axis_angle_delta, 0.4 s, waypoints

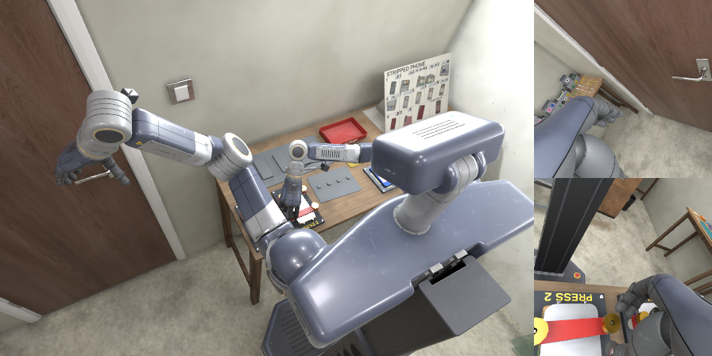R 379 11 932, 0 0 -100, -83 55 0, 38, tips 15 20 125, 24 73 126, 6 74 125, -10 41 66, -22 39 60. L 423 528 1367, 0 0 -100, -59 -81 0, 96, tips 15 12 123, 21 -106 124, 4 -106 125, -13 -107 122, -28 -104 102. Base. Camera -95 392 1919, 53 -29 -80, -44 -90 4

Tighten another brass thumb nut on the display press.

right position: -0.9 -0.1 -1.9; rotation: -0.01 0.01 1.00 11.5; gripper: 3.8; thumb: 0.0 0.0 0.0; index: 0.0 0.0 0.0; middle: 0.0 0.0 0.0; ring: -0.1 0.0 -0.1; little: 0.0 0.0 0.0
left position: 0.0 0.0 0.0
base: 0.0 0.0 0.0
